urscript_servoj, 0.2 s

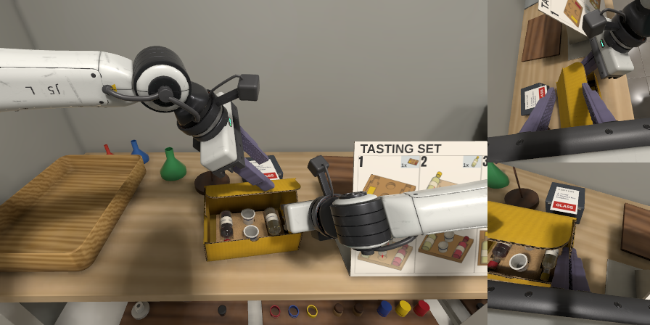R joints 104 38 -119 121 -144 61 95, 555 -116 98, 74 12 -67, 19 -98 2, 2. L joints 115 29 -104 100 -79 47 -17, 527 -34 230, 35 -53 -77, -93 -12 -34, 54. Torso joints 392. Base. Camera 158 1 499, 83 1 -56, 1 -100 0
servoj([1.8199, 0.6553, -2.0833, 2.1122, -2.5212, 1.0635, 1.6506]) # right
rq_move(251) # right
servoj([2.0011, 0.5014, -1.8110, 1.7474, -1.3735, 0.8152, -0.2916]) # left
rq_move(147) # left
set_torso([0.392])
set_base([0.000, 0.000, 0.0000])

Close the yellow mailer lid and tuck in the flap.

servoj([1.7706, 0.6682, -2.0795, 2.1428, -2.6380, 1.0909, 1.7283]) # right
rq_move(249) # right
servoj([2.0192, 0.4973, -1.8390, 1.7675, -1.4300, 0.7974, -0.1964]) # left
set_base([0.000, 0.000, 0.0003])
